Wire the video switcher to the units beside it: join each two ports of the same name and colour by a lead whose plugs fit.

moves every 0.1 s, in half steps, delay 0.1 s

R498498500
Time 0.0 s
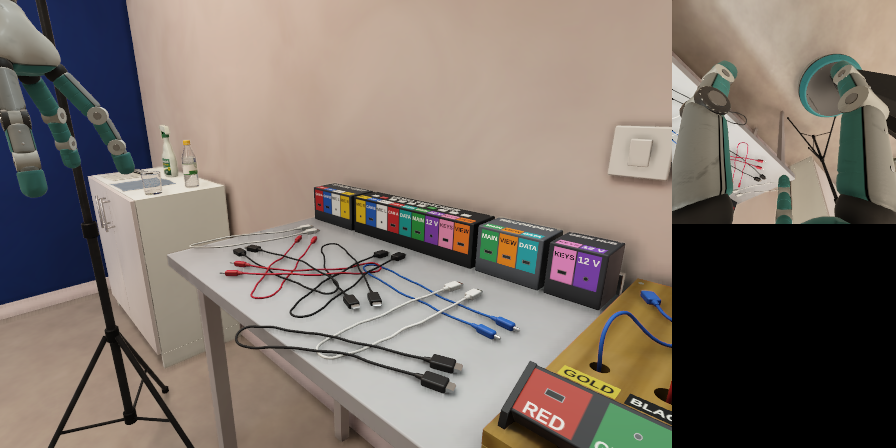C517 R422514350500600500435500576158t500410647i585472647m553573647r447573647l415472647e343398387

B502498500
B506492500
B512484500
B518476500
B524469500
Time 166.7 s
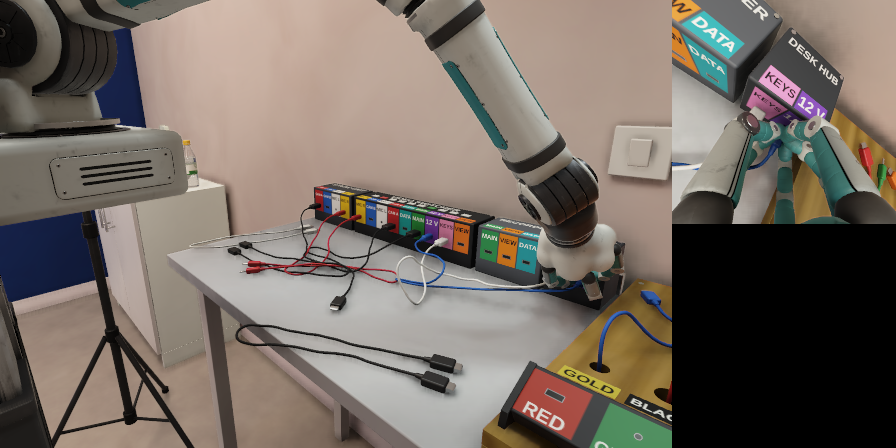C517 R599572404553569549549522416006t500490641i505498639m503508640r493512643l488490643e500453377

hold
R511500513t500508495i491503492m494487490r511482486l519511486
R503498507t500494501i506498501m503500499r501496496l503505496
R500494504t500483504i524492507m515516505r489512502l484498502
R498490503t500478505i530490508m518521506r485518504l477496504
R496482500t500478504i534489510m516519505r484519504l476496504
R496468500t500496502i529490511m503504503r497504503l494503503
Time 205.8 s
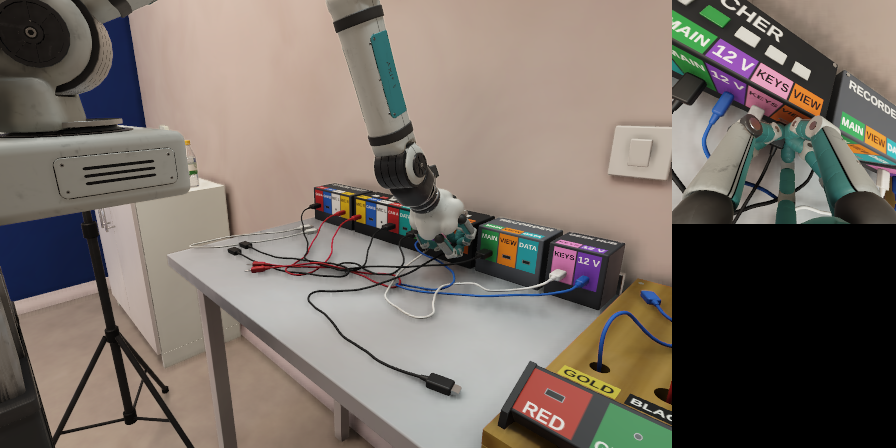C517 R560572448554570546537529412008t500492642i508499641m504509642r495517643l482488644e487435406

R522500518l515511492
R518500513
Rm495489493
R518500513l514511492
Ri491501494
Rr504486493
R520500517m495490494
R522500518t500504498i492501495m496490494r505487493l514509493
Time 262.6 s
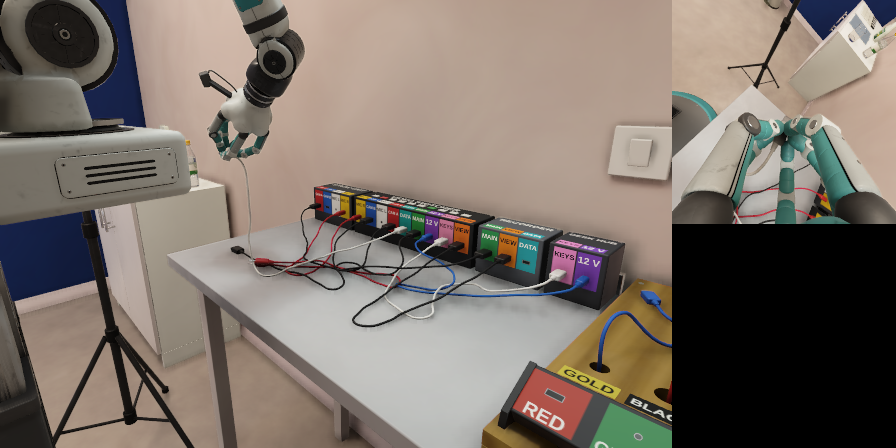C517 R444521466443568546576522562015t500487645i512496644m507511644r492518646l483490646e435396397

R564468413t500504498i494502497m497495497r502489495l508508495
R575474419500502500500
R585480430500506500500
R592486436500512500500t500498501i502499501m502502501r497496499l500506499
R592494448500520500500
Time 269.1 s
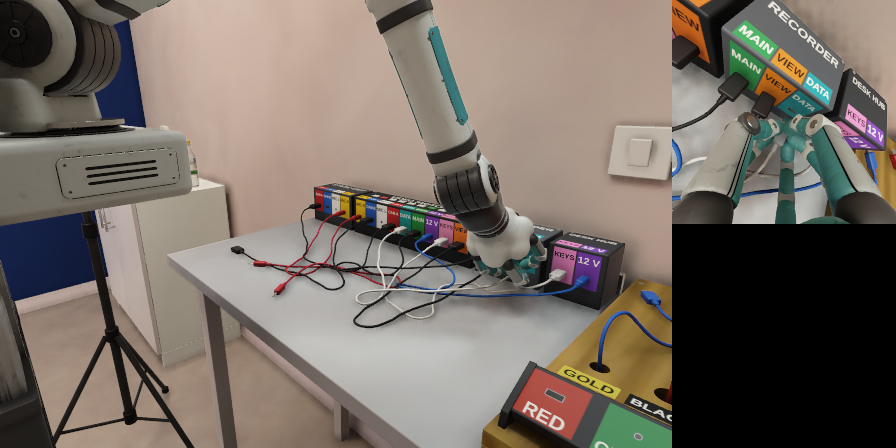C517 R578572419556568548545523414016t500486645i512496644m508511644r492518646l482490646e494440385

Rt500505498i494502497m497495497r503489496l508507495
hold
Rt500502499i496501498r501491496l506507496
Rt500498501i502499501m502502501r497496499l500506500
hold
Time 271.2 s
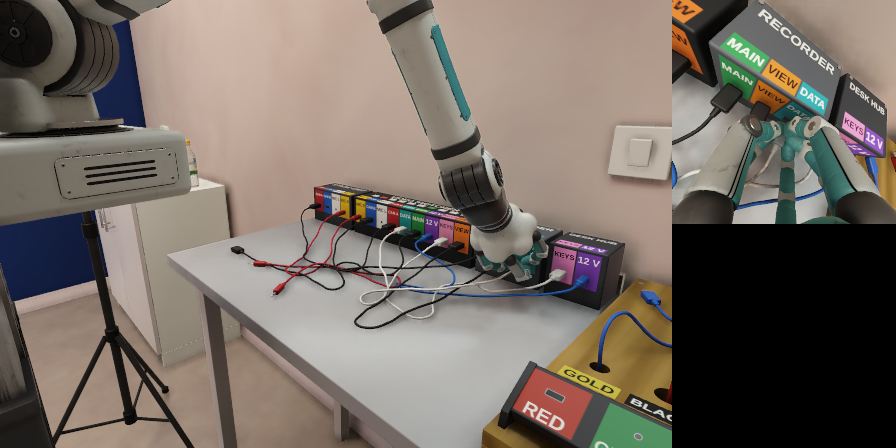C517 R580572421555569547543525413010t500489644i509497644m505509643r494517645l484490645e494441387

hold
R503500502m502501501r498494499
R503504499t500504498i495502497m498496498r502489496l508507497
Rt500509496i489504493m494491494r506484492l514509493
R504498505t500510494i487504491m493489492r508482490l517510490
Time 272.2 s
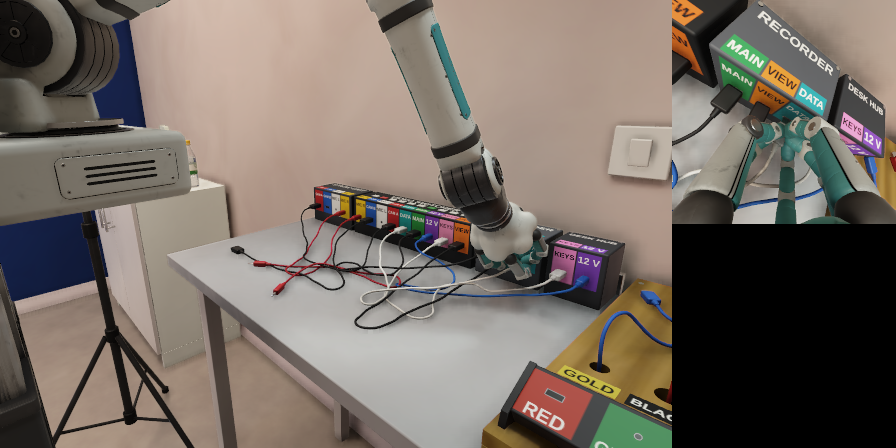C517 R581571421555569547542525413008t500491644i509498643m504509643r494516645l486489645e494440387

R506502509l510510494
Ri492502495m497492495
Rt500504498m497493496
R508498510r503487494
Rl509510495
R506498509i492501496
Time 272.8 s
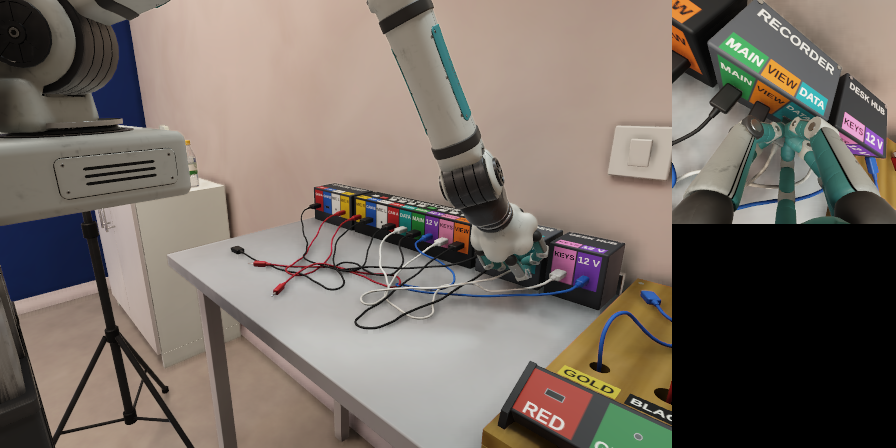C517 R581572421555569547542525413008t500491644i509498644m504509643r494517645l486489645e495441387

Rt500504498
Ri493501496m498493496l509509495
Rt500505497i491502495m497492495r504486493l510510494
R508498507t500510493i484504489m492486490r508480488l517512488
Rt500511493i483504488m491485489r509479487l519513487
R509500508t500508495i486503491m493487491r507481489l515512490
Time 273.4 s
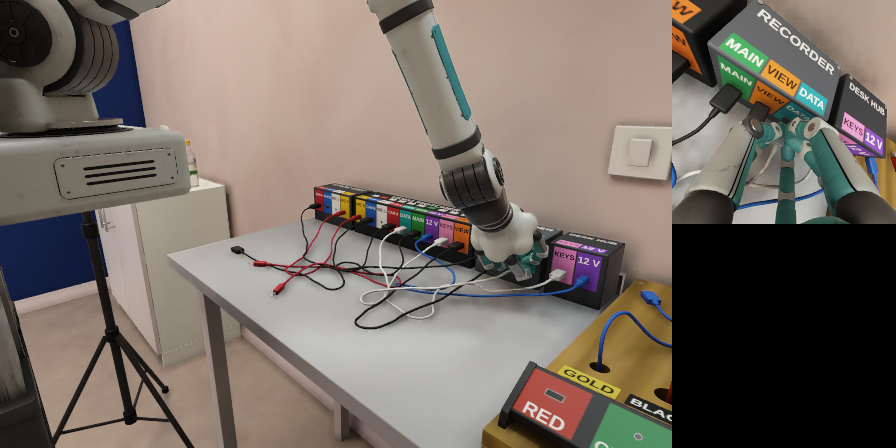C517 R581572421555569547543525413008t500492644i508499643m504509644r495517645l487489644e495441387

Rt500514490i479505484m489481484r511475482l521515484
R508502510r512475482
R510502511l520516485
R512502512
R513502513l520516484
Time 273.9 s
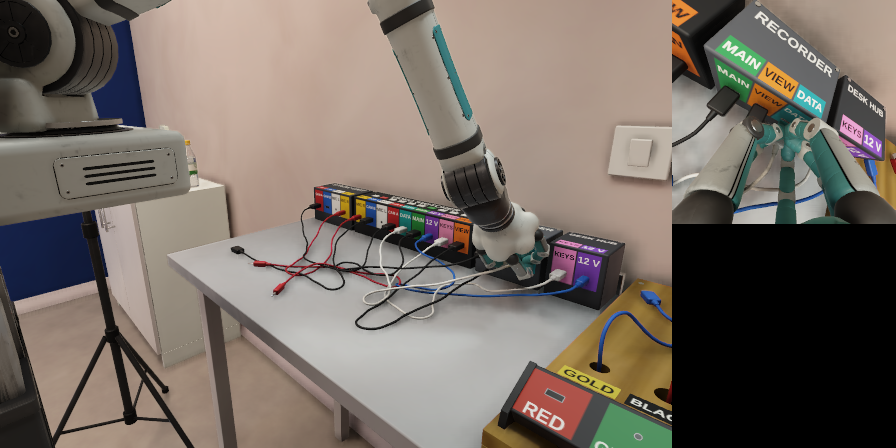C517 R583572422555569547543525413004t500493643i508499643m502508642r497515644l488489644e495442388

R508500507
R509496508
hold
hold
hold
Rt500511492i481505485m492483486r508477484l519516485
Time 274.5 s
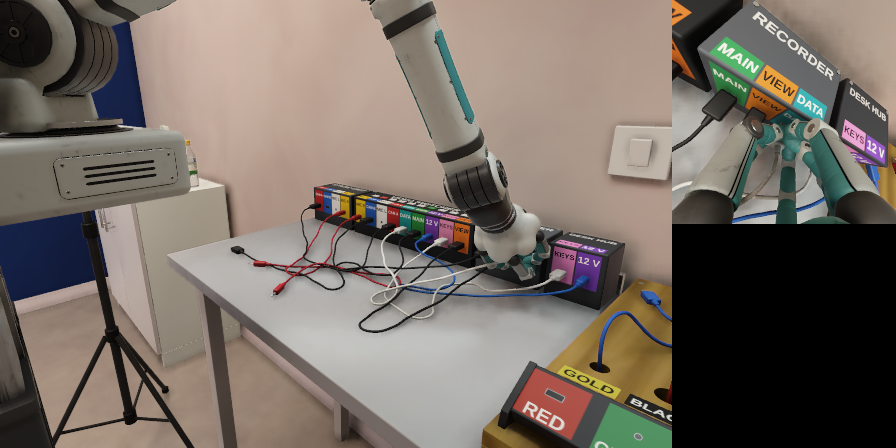C517 R583572423556568547543525413004t500493642i507500643m502508642r497515644l488488644e495443388

Rt500505496i489503492m497489493r503483491l512513492
Rt500499500i498500498m503496499r497490497l504509497
R500494500t500495502i504499502m507501502r493495500l498507500
R487492490t500495502i505499502m508501502r493495500
R472480476
R456468461t500499500m504498500r498493498l502508498
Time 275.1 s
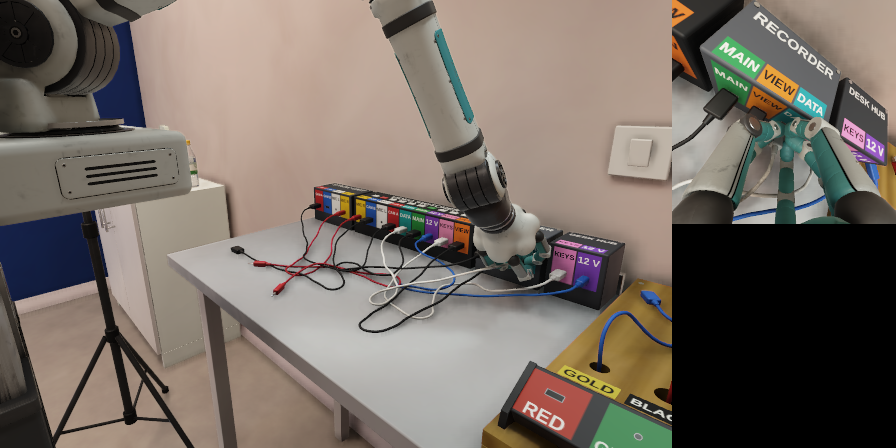C517 R581572422556568547543525413013t500488645i512498645m507510644r491517646l484488646e494440387

R452456455500510500500t500504498i494503496m499494496r503488495l508509495
R460452455498524499500t500508496i488504492m495490493r506484492l513511492
R463464452497532501500
R463482445497534501500t500502500i497503498m501496499r501490497l506509497
R465498439498536499500t500497502i503501502m504501503r496495500l500507500
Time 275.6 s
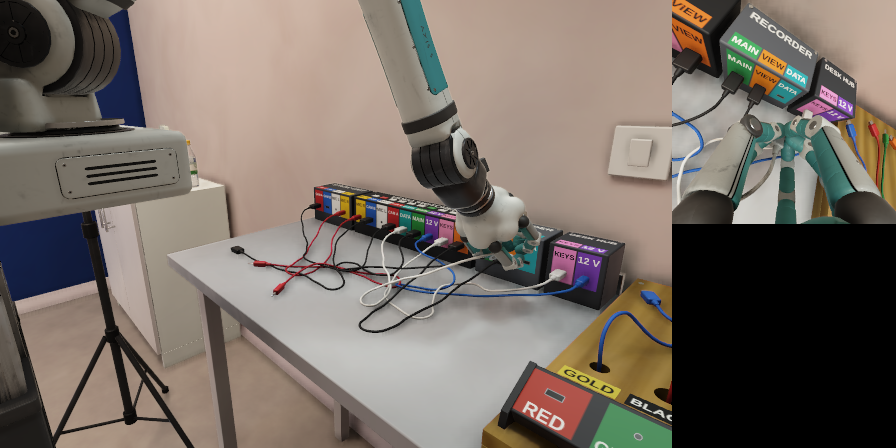C517 R572562411562568538530524408008t500491643i510497643m505508642r495516645l487489645e487429384

R467506435498536499500i503501501m504501502
R467510435498534499500
R468510436498534499500t500501499i497502497m499496498r500491496l505508496
R469524444498532499500t500506497i491504494m496492495r504486493l511510493
R469544451498524499500t500507496i489505493m495490494r505484492l513511492
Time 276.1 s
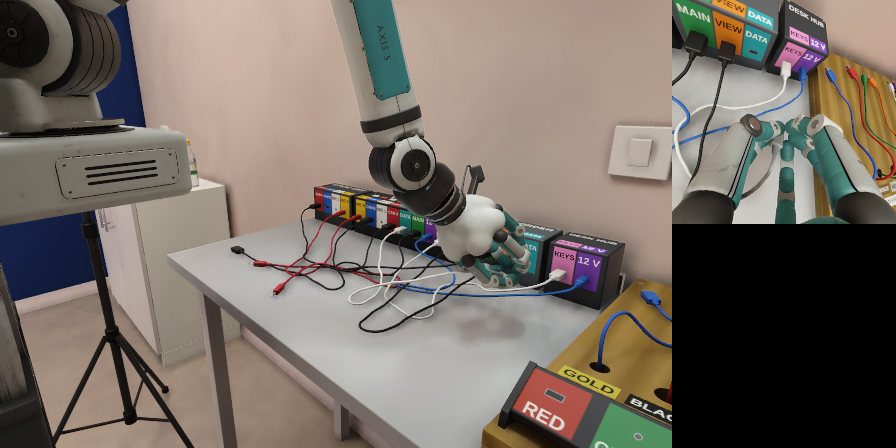C517 R563564392572568514497523403011t500489644i513497644m508509644r494517646l485489646e485426382

R470558468498514499500i491504495m496492495r503486493l511510493
R470560484t500497501i501501501m503501501r496494499l501507499
R474552496t500496502i503501501m503502502l500507499
R482538499l500507499
R489520498t500499501i500502500m501499501l502507498
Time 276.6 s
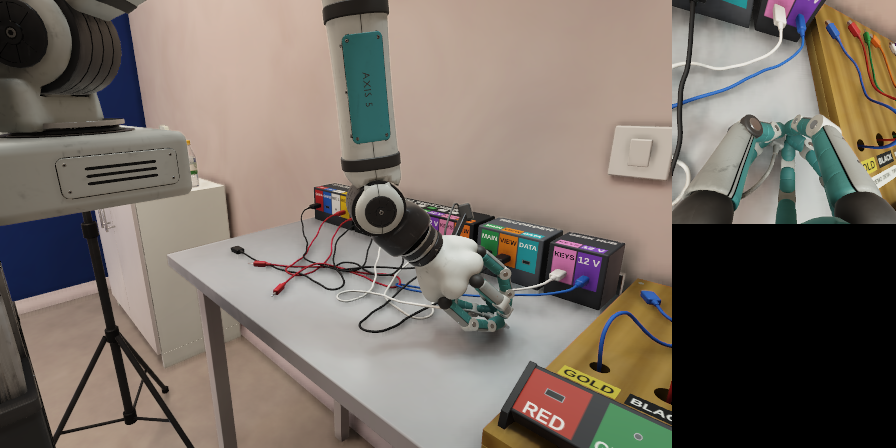C517 R556579386573568507488522403011t500489644i513497645m508509644r494517646l485489646e493437381

R494506499t500504498i494503496m497494496r502489495l508509494
Rt500508496i489505493m494490493r505485492l513511492
Rl512511492
Rt500501499i497503498m499497498r500490496l505509496
Rt500496502i503501502m503502502r496494500l499507500
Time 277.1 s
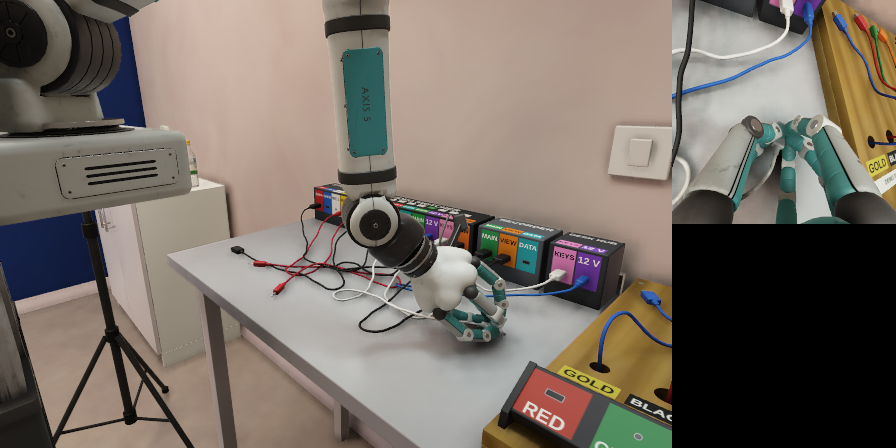C517 R555581386573568507488522403006t500492643i511497643m505507642r497517645l487489645e493438381

hold
R497498501
Rt500502500i497502498m499497499r499490497l505508497
Rt500506497i491504494m495492495r503486493l511509493
Rt500507496i489504493m494491494r504485492l512510492
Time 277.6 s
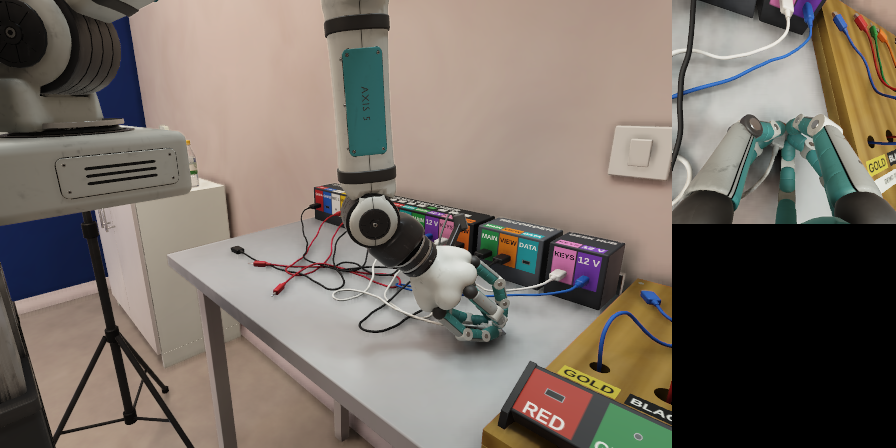C517 R555581386573568507488522403010t500490645i514498645m507509644r495517646l485489646e493437381

Rt500504498i492504495m497494496r502487494l509509494
Rt500497502i502501501m503502502r496494499l500507499
R498496499t500495502i504500501m504504502r498497499l500503499
R498494499t500489502i510498502m508509503r495502500l494502500
R500494500t500483502i517496503m512515504r490508501l488500501
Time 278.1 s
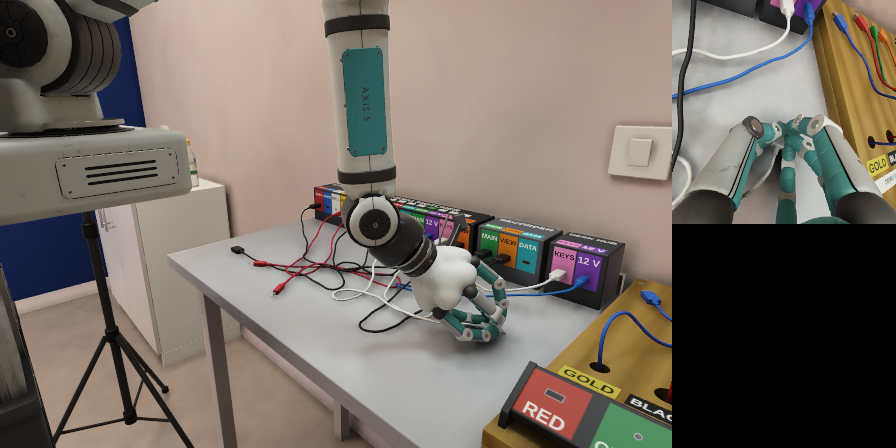C517 R555580386573568507488522403011t500489645i515497645m506509643r495518646l485489646e493437381

R503494499t500481501i519494502m512517503r489510501l485499501
R503494499t500485501i514495501r489509501l486499501
R501494498i507497499m505507500r493504500l492501500
R500494500i502498500l497501500
R502494501i500499500
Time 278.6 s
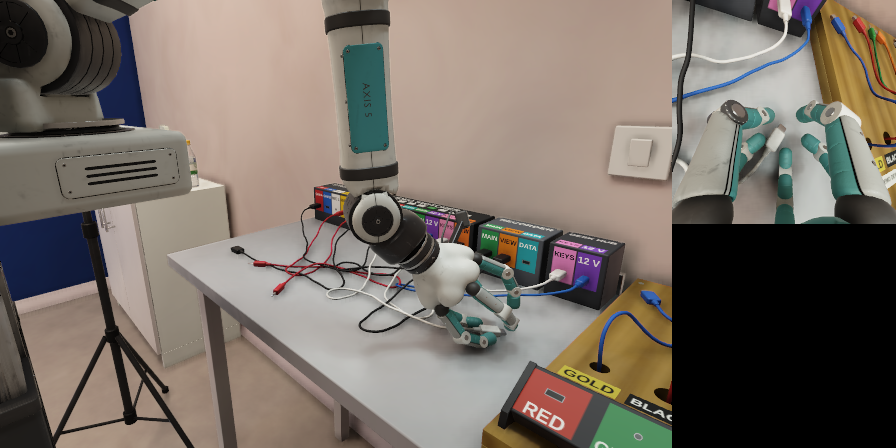C517 R556579386573568507488522403049t500468647i533491647m519526647r482527647l469489647e492436381

Ri499499500
R500496500
hold
Ri499500500
R498498499i498500500
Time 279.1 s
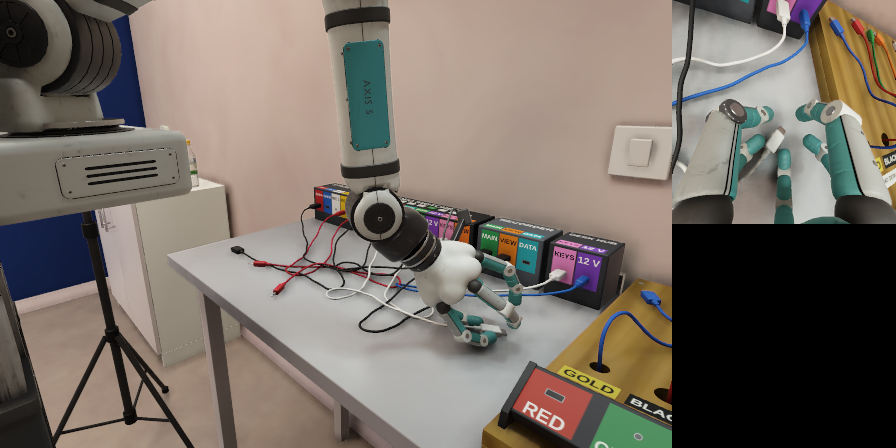C517 R557579386573568507488522403051t500467647i533490647m520527646r481527646l468490646e492436381

hold
hold
R498498499500512500500
R498500499500524500500
R496502502500524500500
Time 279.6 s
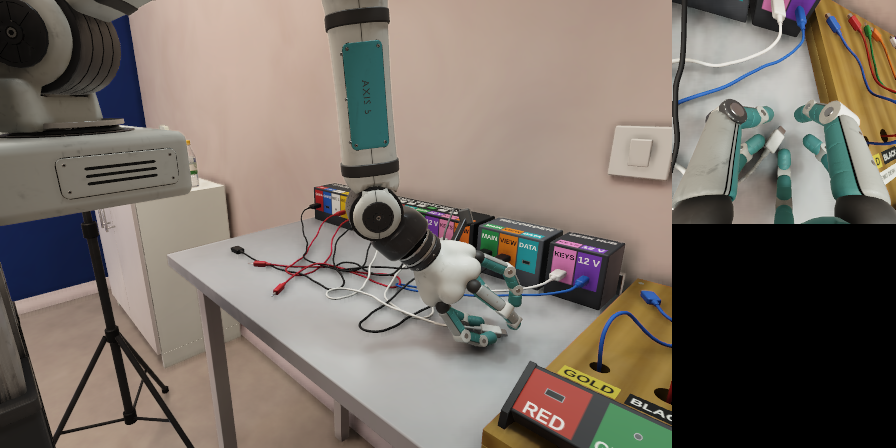C517 R557579386573568503483522404051t500467647i531490647m520527646r481527646l468490646e492436382

R495504501500520500500
R497502498500512500500
R497502498t500502500i498500500m499499500r500499500l501501500
R497504498t500506500i495501500m497496500r502496500l504502500
R496504500t500509500i492502500m495494500r504494500l507503500
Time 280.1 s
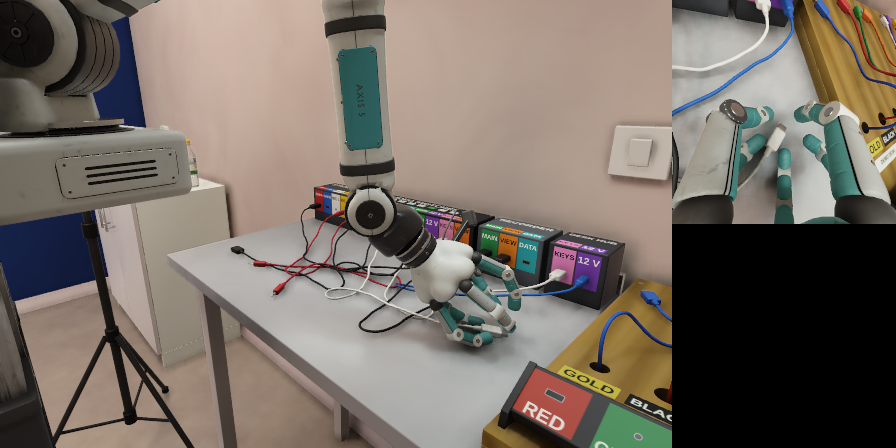C517 R556580386573568494471522407047t500469647i530490647m519526646r482526646l471490646e492437388

R493504500t500511500i490503500m494492500r505492501l509504501
R493504500t500511500i489504500m493491500r506491501l510504501
R494504499t500509500i489504500m493490500r498501500l511505500
R496504500i494502500m497496500l506504499
Rt500504499i495502499m497496499l507505498
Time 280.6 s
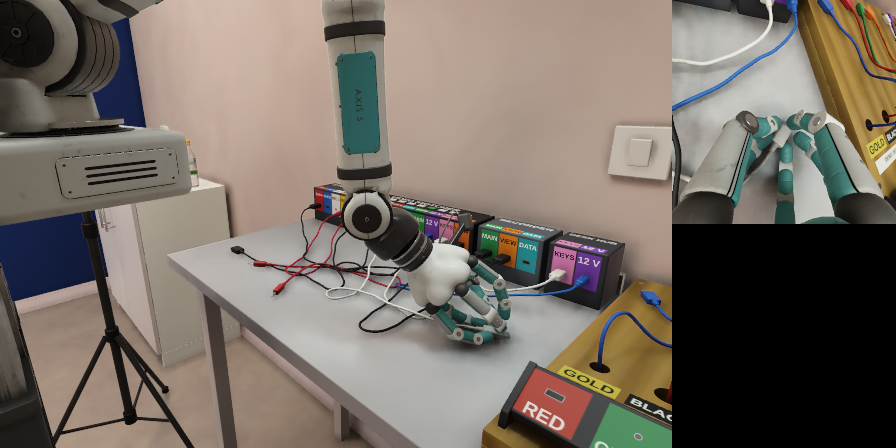C517 R555581386573568494472522407023t500483647i516495647m510514647r489522646l482491648e493438388

Ri497501498m498498498r500493499l505504497
Rt500505497i493502496m496494496r503489498l509506495
Rt500506496i491503494m495492495r505487496l511507493
Rr504487495
Rt500502499i496501498m498497498r501489496l507507496
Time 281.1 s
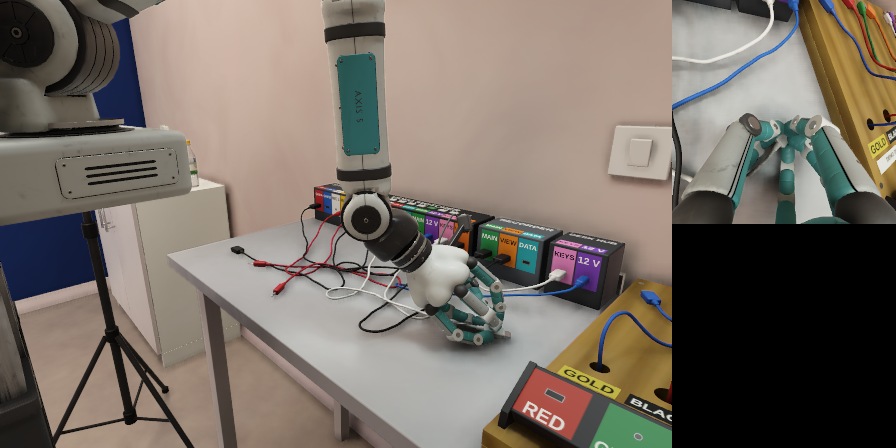C517 R555582386573568494472522407013t500489644i510497643m506509643r492520646l487491646e493438388

Rt500499501i501500501m501501501r498493499l502506499
hold
Rr498493498l502506498
R498496499t500499500i501500500m502501501r500495498l502504498
R498494499t500492501i508497501m506507502r496499499l495502499
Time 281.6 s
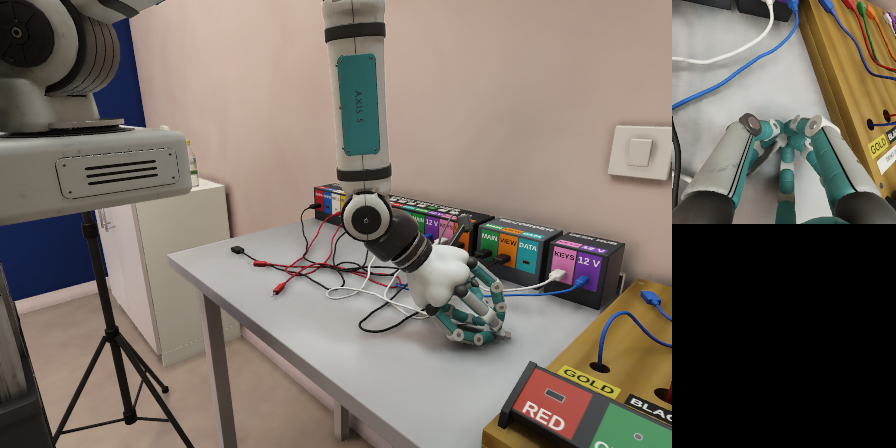C517 R555581386573568494472522407016t500487645i511496645m507511644r491520647l486491646e493438388

R501494498t500486501i516494502m510513502r492505500l487499500
R503494499t500482501i519494502m511515501r491507500l484498500
R503494499m508511501r491506500l485499501
R501494498r492505501l491500501
R501496498r493504501l493500501
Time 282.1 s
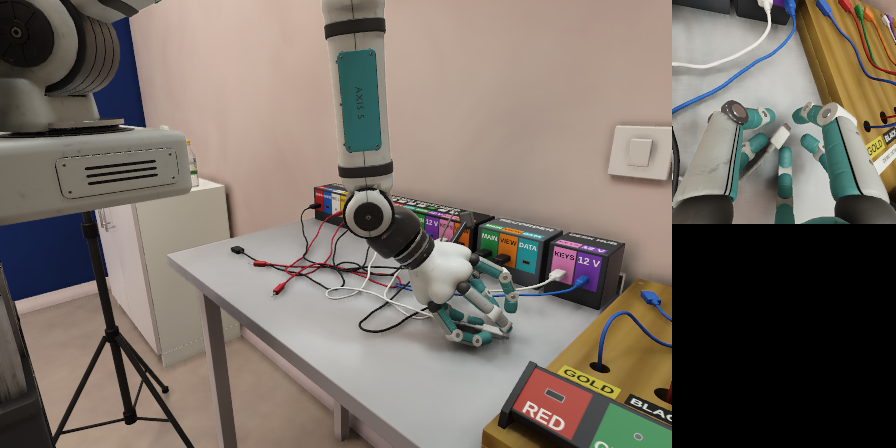C517 R556580386573568494472522407047t500468646i531490647m519526646r482525646l471489646e492437388

R501496498t500499500r494504501l494500501
hold
R500498500
hold
Rl497500501
hold
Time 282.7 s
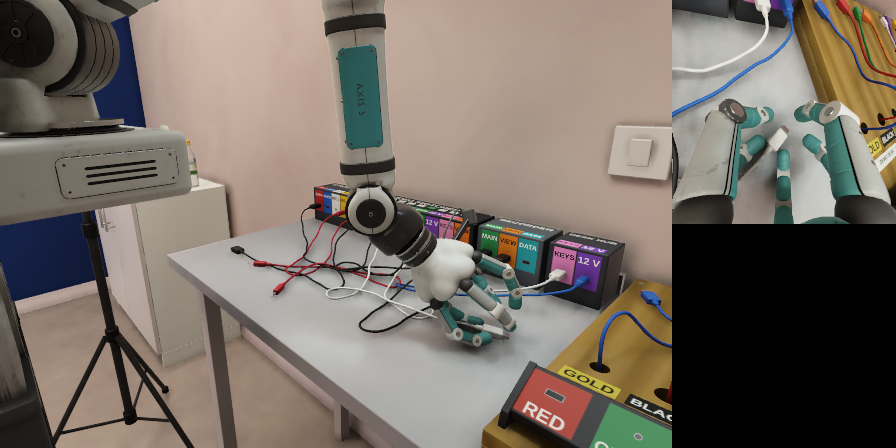C517 R556579386573568494472522407051t500467646i532490647m519527647r479528646l467490646e492436388

Rr498502501
Rr498502502
R498496499r499502502l498500501
R498488499
R498480499500504500500l501500500
R498476499498510499500r502499499
R498480499498518499500r502498499l503500499
R502490497501526498500r502498499
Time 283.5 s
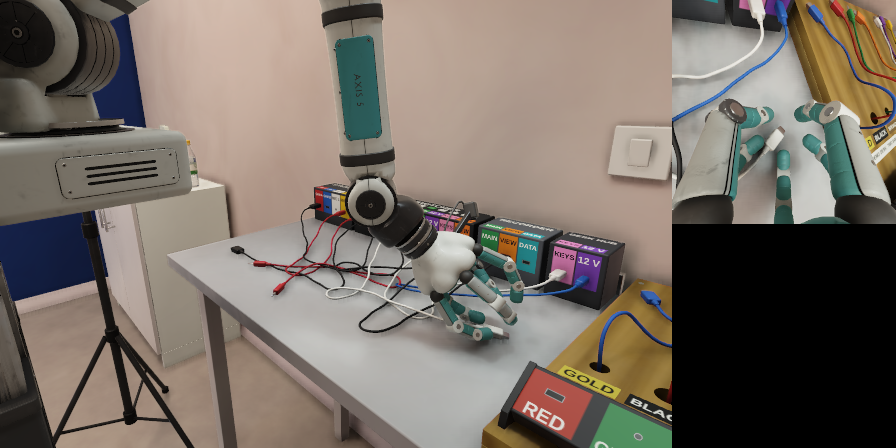C517 R556575386573568490467522408052t500467646i532490647m519527647r479529647l467490647e490433390

R506500494501528498500
R502512497500524500500
R500518500500516500500
R498520499500508500500
R499516497
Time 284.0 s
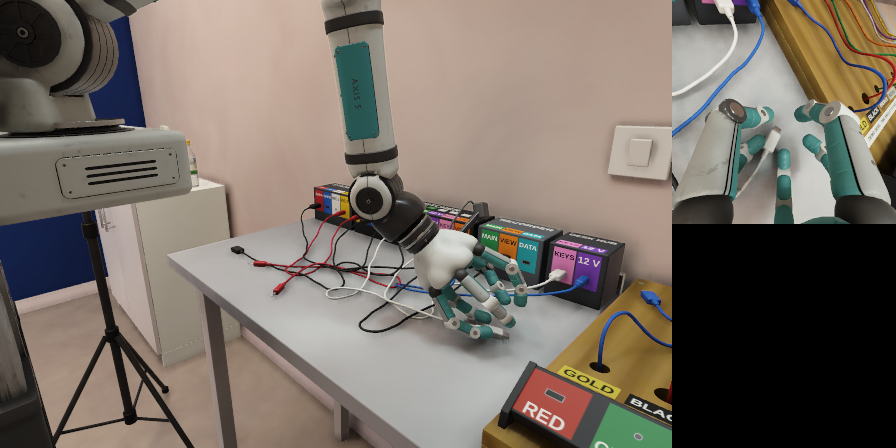C517 R557578385569568476450522417051t500467646i532490647m519527647r480527647l468490646e491436395

hold
R497504501t500502500i497501500m498497500r502497500l503501500
R495504501t500506500i493502500m496495500r503495500l505502500
R493504500t500509500i490503500m494492500r505492500l508503500
R493506500t500511500i489503500m494491500r505491500l509503500
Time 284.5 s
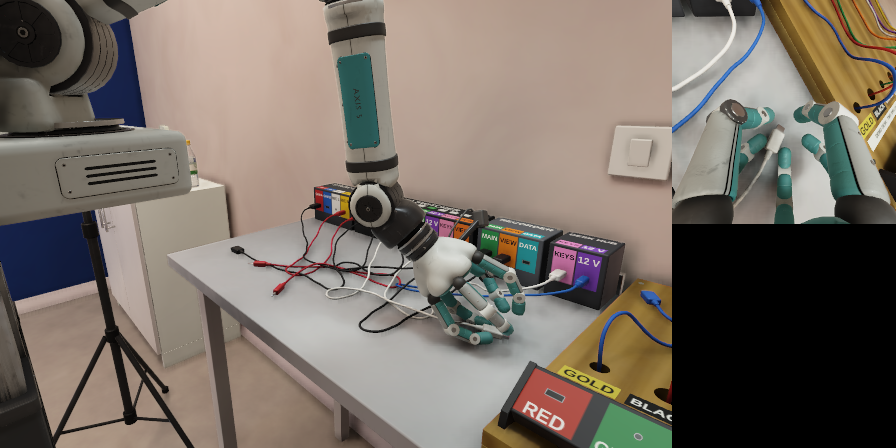C517 R557580385569568476449522417042t500471646i528491647m517524647r484524646l473491646e492438395

R495506501t500511500i489504500m493490500r506490500l510504500
R496504500t500507500i494502499m496495499r500498499l500501500
R496502500t500500498i497501497m498498497r501496497l502503497
Rt500500497i495502495m497496495r502492495l506505495
Rt500501497i495502495m497496495r503491495
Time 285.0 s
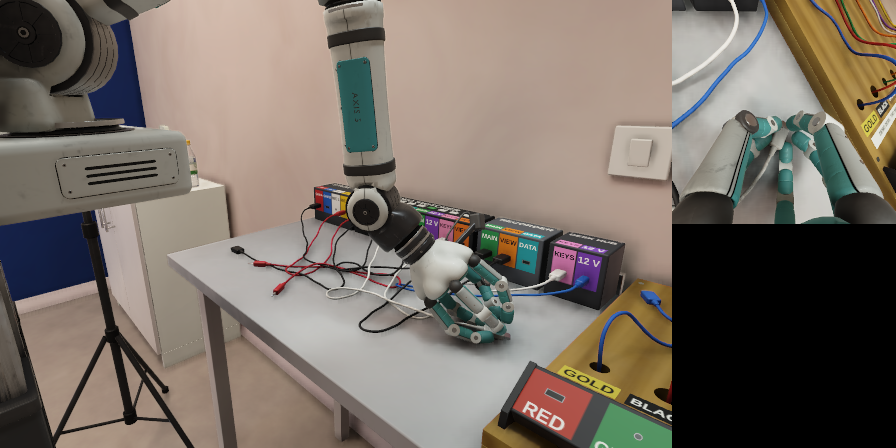C517 R556581385569568476449522417023t500481645i517495645m510514645r489519646l480490645e492439396

Ri496501497m498497497
Ri498500499m499498499l505506497
hold
hold
hold
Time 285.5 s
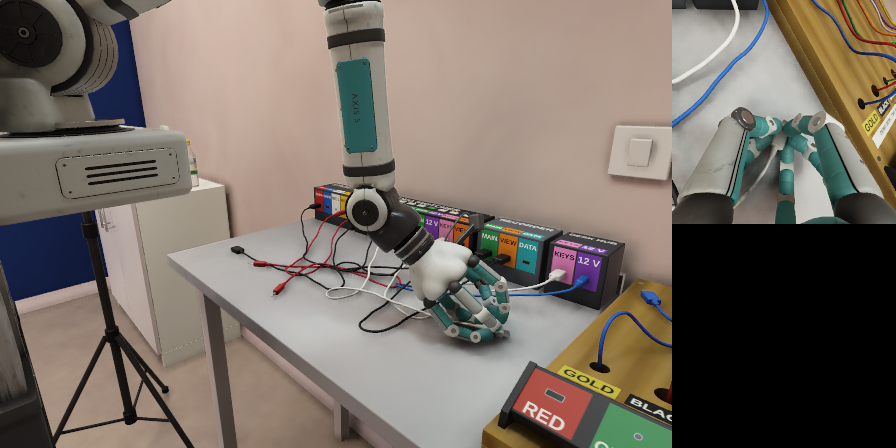C517 R556581385569568476449522417017t500483643i512496642m507510642r492518644l482490644e492439396

hold
hold
R498480499
R498462499500498500500
R498446499500490500500
R500438500500482500500
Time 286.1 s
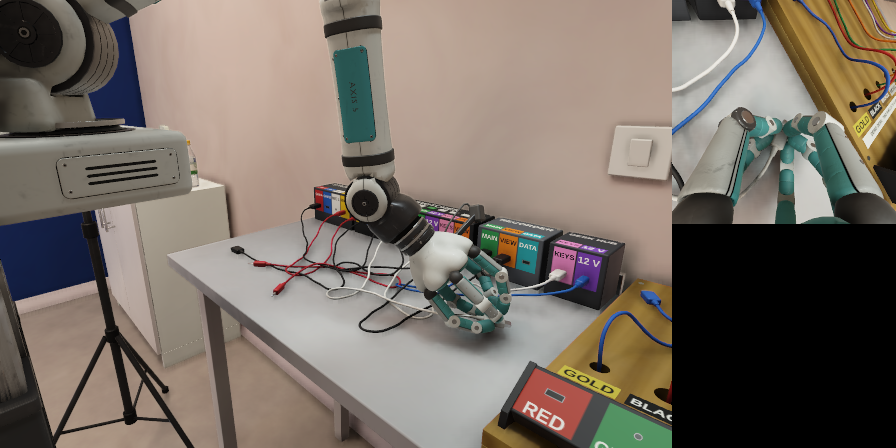C517 R556575385570568478452522415017t500483643i512496642m507510642r492518644l482490644e489433394

R505440508500474500500
R509452520500466500500
R514468532500462500500
R519484542500462500500
R523494547500462500500
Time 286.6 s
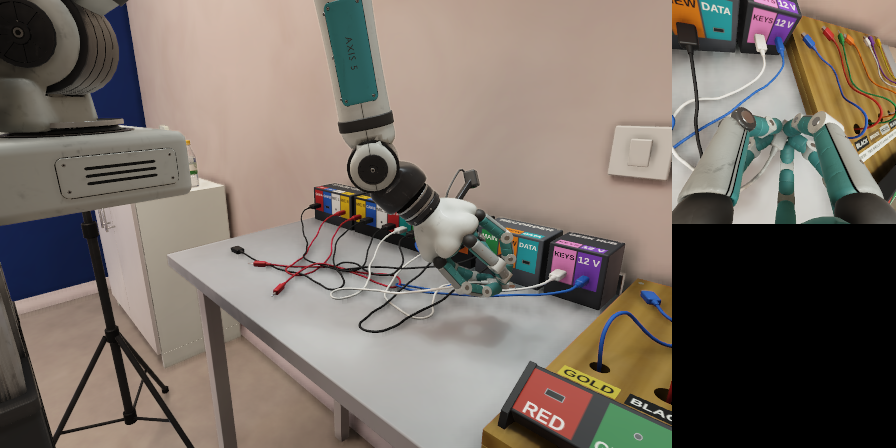C517 R559564392573568499479522405017t500483643i512496642m507510642r492518644l482490644e483424389

R522498548500462500500
R520498547502462501500
R521498546502460501500
R524500545500460500500
R527504544500462500500
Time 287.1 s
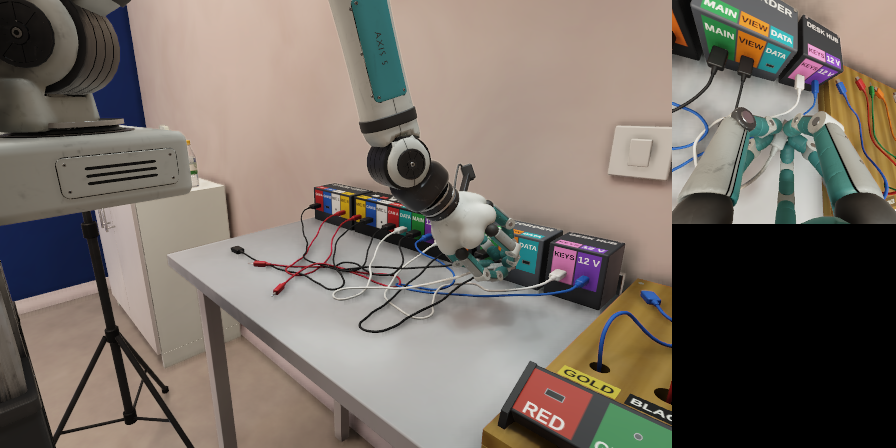C517 R565565406569569525513521403017t500483643i512496642m507510642r492518644l482490644e485427387

R531510542503462499500
R534516537503462499500
R536520533500464500500
R537522532500470500500
R532520529500482500500
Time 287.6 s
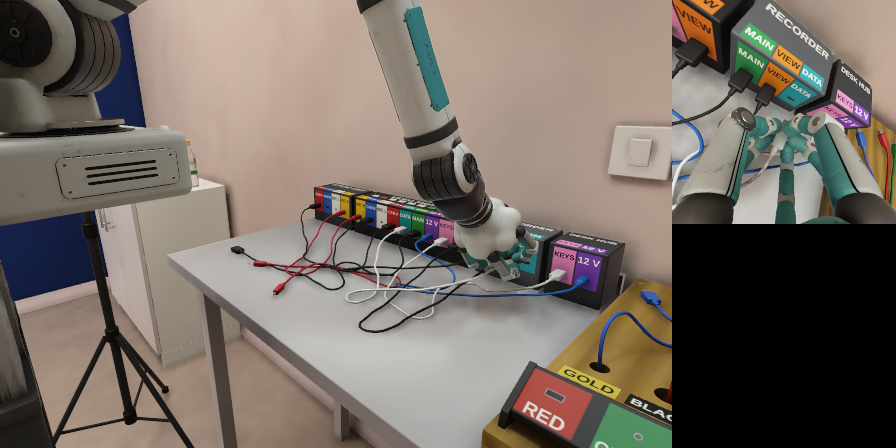C517 R575569417557568545543522412017t500483643i512496642m507510642r492518644l482490644e492436385

R526516523
R515506514
hold
R497496501
hold
